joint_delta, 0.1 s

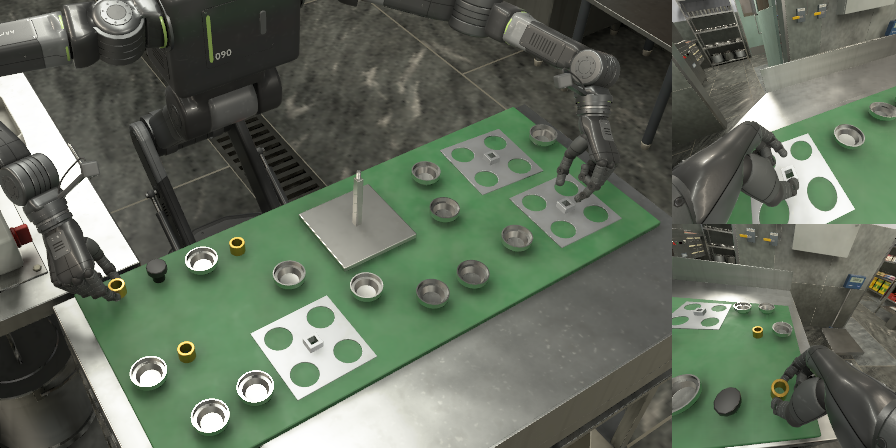R joints 74 102 -84 119 -105 31 -123, 412 -425 50, 18 43 -88, 92 -39 0, 12, tips 15 28 124, 15 66 125, 6 43 68, -10 40 60, -20 39 54. L joints 77 49 -61 50 101 -59 -3, 655 384 66, -2 -46 -89, -100 4 0, 21, tips 15 -22 124, 15 -71 125, 6 -44 75, -10 -41 66, -21 -39 60. Torso joints 247. Base. Camera 1326 -574 1079, -58 38 -72, 54 84 1

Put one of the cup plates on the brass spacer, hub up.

R521482548550462578581488t501509498i501492498m500500497r500500499l500500499 L500499500498500500499499t500500500i499500500m500501500r500500500l500500500 B500500500
